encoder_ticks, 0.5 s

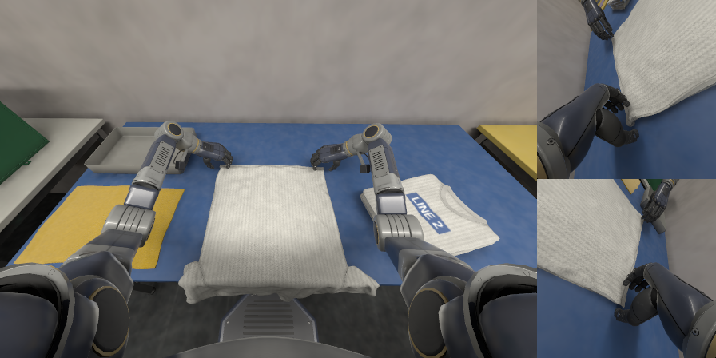R joints 27 51 -26 51 59 -87 -92, 614 -233 39, 21 0 -98, 12 99 3, 49, tips 15 14 124, 21 79 125, 3 79 125, -13 80 122, -28 82 109. L joints 29 56 -41 48 70 -80 -89, 626 211 38, 21 0 -98, -11 99 -3, 50, tips 15 -14 124, 21 -79 125, 4 -79 125, -13 -80 122, -28 -82 109. Torso joints 560. Base. Head 0 52. Camera 110 0 614, 61 0 -79, 0 -100 0
2354,2631,1756,2629,2716,1059,1003,49,15,14,124,21,79,125,3,79,125,-13,80,122,-28,82,109,2378,2683,1582,2595,2848,1138,1037,50,15,-14,124,21,-79,125,4,-79,125,-13,-80,122,-28,-82,109,560,0,0,2048,2049,2640

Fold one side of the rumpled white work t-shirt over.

2346,2633,1753,2583,2717,1070,958,49,15,14,124,21,79,125,4,79,125,-13,80,122,-28,82,109,2361,2680,1582,2553,2850,1149,990,50,15,-15,124,21,-79,125,4,-79,125,-13,-80,122,-28,-82,109,560,0,0,2048,2049,2640
